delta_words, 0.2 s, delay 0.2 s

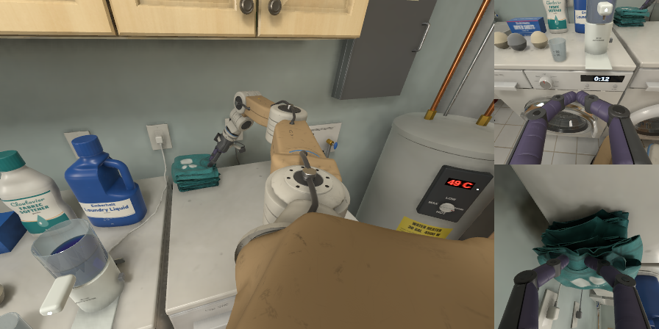R -150 418 706, -56 82 14, -6 12 -99, 21, tips 0 -19 147, 0 19 147. L -313 439 -39, -32 41 85, 93 0 36, 0, tips 0 7 145, 0 -7 146. Base. Head -75 32. Camera 500, 0 52 85, 100 0 0

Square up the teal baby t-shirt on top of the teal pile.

R right 1 down 2 open 1i500500500 L right 0 tipaway 0t500497499i500503498 B500500500
